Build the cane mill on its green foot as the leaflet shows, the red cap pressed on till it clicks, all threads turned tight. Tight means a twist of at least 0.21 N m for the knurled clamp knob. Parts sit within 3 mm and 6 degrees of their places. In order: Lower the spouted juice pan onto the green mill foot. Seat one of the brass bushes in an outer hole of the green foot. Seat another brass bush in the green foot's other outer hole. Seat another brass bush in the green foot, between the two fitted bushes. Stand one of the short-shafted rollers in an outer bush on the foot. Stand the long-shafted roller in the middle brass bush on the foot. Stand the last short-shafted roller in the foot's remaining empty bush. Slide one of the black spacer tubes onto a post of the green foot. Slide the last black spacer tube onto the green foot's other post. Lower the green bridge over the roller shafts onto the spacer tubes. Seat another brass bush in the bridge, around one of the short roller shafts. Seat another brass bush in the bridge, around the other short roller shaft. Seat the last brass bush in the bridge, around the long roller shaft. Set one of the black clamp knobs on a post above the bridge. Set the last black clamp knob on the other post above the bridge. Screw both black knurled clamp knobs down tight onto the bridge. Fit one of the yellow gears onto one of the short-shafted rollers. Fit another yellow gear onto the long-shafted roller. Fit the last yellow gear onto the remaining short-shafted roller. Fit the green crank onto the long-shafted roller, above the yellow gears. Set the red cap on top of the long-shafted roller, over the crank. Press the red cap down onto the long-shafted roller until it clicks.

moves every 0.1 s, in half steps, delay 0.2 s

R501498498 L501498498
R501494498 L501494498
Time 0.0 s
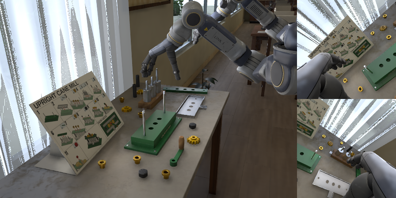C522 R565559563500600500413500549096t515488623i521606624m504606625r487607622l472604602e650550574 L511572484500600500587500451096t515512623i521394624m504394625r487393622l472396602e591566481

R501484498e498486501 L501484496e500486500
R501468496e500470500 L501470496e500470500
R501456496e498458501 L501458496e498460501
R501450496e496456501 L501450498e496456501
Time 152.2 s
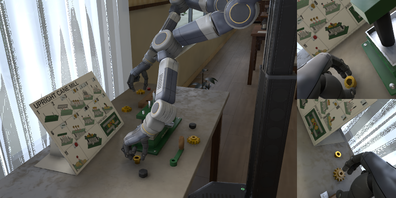C522 R484622593500600499404500472045t515517625i524576625m507577625r490540566l478539559e544519648 L485648472500600500595500468025t515475625i524435626m506434625r490459566l479461559e518552520

Lt501488496i499505498m500503498r500500498l500500498
Lt502480494i498508497m499506497r500500497
Lt502479493i498510496m499509496l501500497
L502498499t502479494i498512496m499510496r500500497
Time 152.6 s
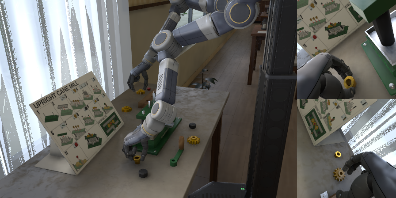C522 R484622593500600499404500472045t515517625i524576625m507577625r490540566l478539559e544519648 L485648472500600500595500468023t515473624i524437626m506435625r490459564l478461558e518553520

L503476503500502500500r500500497l501499498
L504448507m500510496l501499498
L506422521500504500500r500500497l500500498e499452535
L511404534500508500500t503479494l500500498e502438547
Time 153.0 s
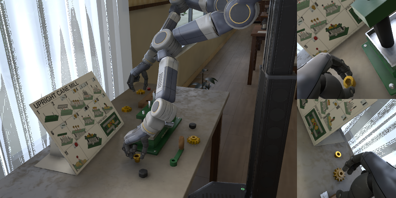C522 R484622593500600500404500472045t515517625i524576625m507577625r490540566l478539559e544519648 L486643473500600500594500467021t515473624i525437626m505435625r490459561l479460555e518550522

L513398542500510500500e510434553
L514400546500512500500r500499497l500499498e516432552
L514398544500512500500e521432548
L514400544502510499500e527436547
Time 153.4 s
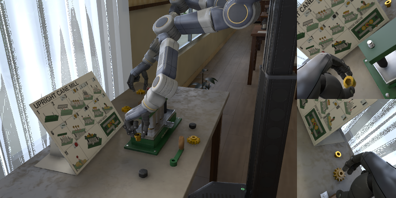C522 R484622593500600499404500472045t515517625i524576625m507577625r490540566l478539559e544519648 L488622482500600499592500461021t515473624i525437626m506435625r491459558l479460553e520536534

L518416559502514499500r499499499l500499499e538438550
L522434577500518500500e554444556
L526456590500522500500e570456562
L530476598499524498500e576470555
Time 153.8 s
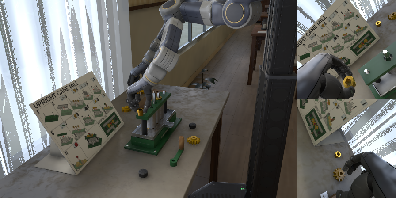C522 R484622593500600500404500472045t515517625i524576625m507577625r490540566l478539559e544519648 L491603495499600500587500451021t515473624i525437626m506435625r490458556l478459552e529522546

L524486585502520499500e564476541
L519492563502516499500e549478529
L511496534
L504498509
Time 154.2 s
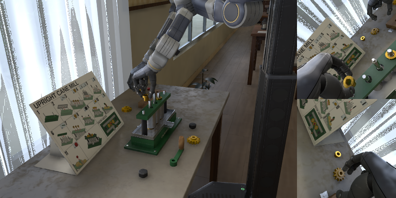C522 R484622593500600499404500472045t515517625i524576625m507577625r490540566l478539559e544519648 L496599512500600500580500440021t515473624i525437626m506435625r490458556l478458552e542517554

Lt504479494i497512496r500499499l500500499
hold
hold
hold
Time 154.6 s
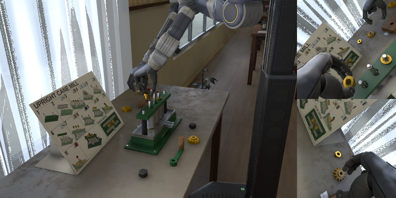C522 R484622593500600499404500472045t515517625i524576625m507577625r490540566l478539559e544519648 L497599515500600500578500438022t515473624i524437626m506436625r490457556l478458551e545515556

hold
hold
hold
L510506506
L516514512
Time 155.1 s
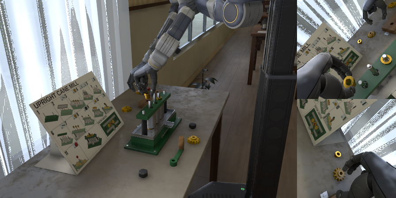C522 R484622593500600499404500472045t515517625i524576625m507577625r490540566l478539559e544519648 L497599515500600500578500438022t516473624i524437626m506436625r490457556l478458551e545515556

L513516511
L508516506502500499500
L502516501
L501516498
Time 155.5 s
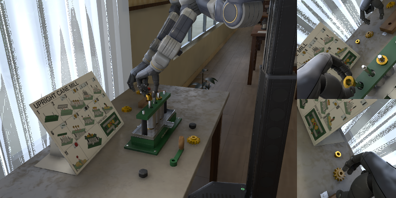C522 R484622593500600499404500472045t515517625i524576625m507577625r490540566l478539559e544519648 L499602517500600500578500438022t516473624i524437626m506436625r490457556l478458551e548517557

hold
hold
L502498499t501479493
hold
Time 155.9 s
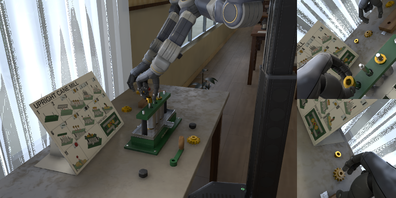C522 R484622593500600499404500472045t515517625i524576625m507577625r490540566l478539559e544519648 L499605517501600501578500438022t516473624i524437626m506436625r490457556l478458551e547519557

L501502498
L503516497
L506530498e491516496
L504530499
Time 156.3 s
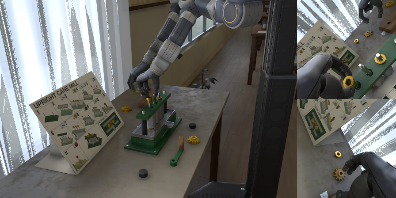C522 R484622593500600499404500472045t515517625i524576625m507577625r490540566l478539559e544519648 L499606518500600501578500438022t515473624i524437626m506436625r490457556l478458551e547520557

L501524498t502484496i499509498m500507498
L503522497t501495499i500503499m500502499
L503520497t500501500i500499500m500499500
L501512498t500502500i499498500m500498500
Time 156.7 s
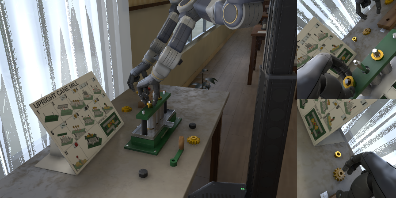C522 R484622593500600499404500472045t515517625i524576625m507577625r490540566l478539559e544519648 L499612518501600501578500438022t515473624i524437626m506435625r490457556l478458551e546523556

Lt500503500i499497500m500497500
Lt500504500i500496500m500496500
Lt500506500i500491500m500494500r500501504l501501504
Lt500504500i500491499m500496500l500501503
